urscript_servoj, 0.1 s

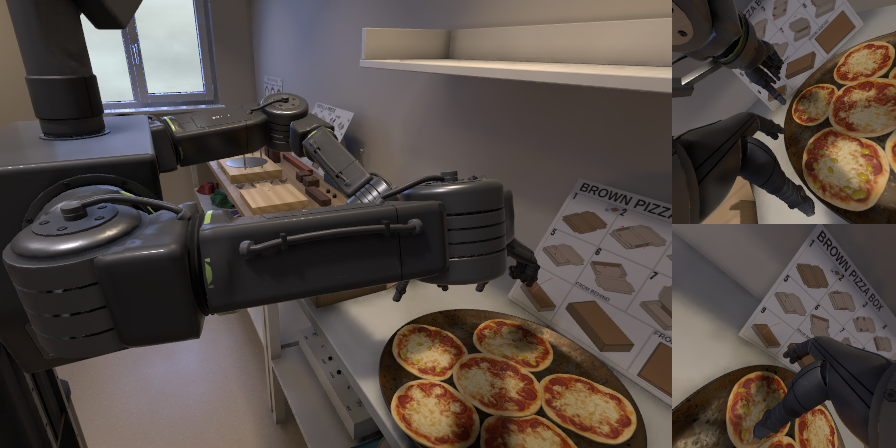R joints 93 15 -109 65 64 -59 72, 686 -81 978, 0 0 -100, 99 -17 0, 81, tips 13 -11 103, 20 89 104, 5 90 105, -9 33 55, -18 33 50. L joints 97 13 -109 99 55 -72 97, 531 -35 977, 0 0 -100, -100 0 0, 81, tips 13 10 103, 20 -89 104, 5 -89 105, -8 -34 55, -18 -33 50. Torso joints 756. Base. Camera 130 -541 1380, 38 83 -40, 91 -42 0
servoj([1.6303, 0.2658, -1.8990, 1.1333, 1.1218, -1.0301, 1.2625]) # right
rq_move(0) # right
set_thumb([0.013, -0.011, 0.103]) # right
set_index([0.020, 0.089, 0.104]) # right
set_middle([0.005, 0.090, 0.105]) # right
set_ring([-0.009, 0.033, 0.055]) # right
set_little([-0.018, 0.033, 0.050]) # right
servoj([1.6962, 0.2257, -1.9073, 1.7302, 0.9633, -1.2582, 1.6946]) # left
rq_move(0) # left
set_thumb([0.013, 0.010, 0.103]) # left
set_index([0.020, -0.089, 0.104]) # left
set_middle([0.005, -0.089, 0.105]) # left
set_ring([-0.008, -0.034, 0.055]) # left
set_little([-0.018, -0.033, 0.050]) # left
set_torso([0.756])
set_base([0.000, 0.000, 0.0000])

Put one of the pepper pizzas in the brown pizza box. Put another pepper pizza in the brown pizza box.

servoj([1.6298, 0.2578, -1.8992, 1.1267, 1.1224, -1.0333, 1.2622]) # right
set_thumb([0.012, -0.011, 0.103]) # right
set_index([0.020, 0.089, 0.105]) # right
set_middle([0.005, 0.089, 0.105]) # right
servoj([1.6964, 0.2342, -1.9081, 1.7359, 0.9611, -1.2544, 1.6944]) # left
set_thumb([0.013, 0.011, 0.104]) # left
set_index([0.020, -0.089, 0.105]) # left
set_middle([0.005, -0.090, 0.105]) # left
set_ring([-0.009, -0.034, 0.055]) # left
set_base([0.000, -0.032, 0.0003])
